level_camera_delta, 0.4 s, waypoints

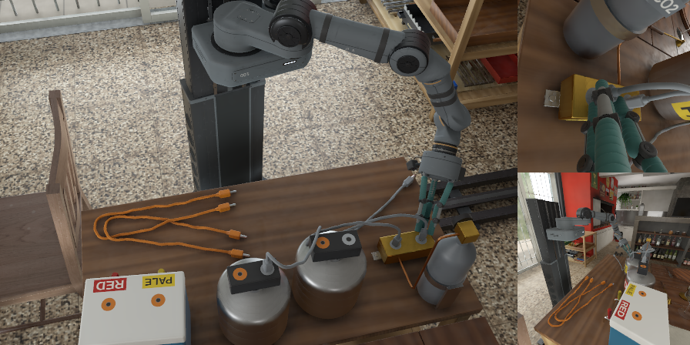R 450 1187 788, -24 62 -75, -19 -78 -59, 21. Base. Camera 1265, 1 77 63, 100 -1 0

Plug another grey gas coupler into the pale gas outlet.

R501501502514500497479 B500500500
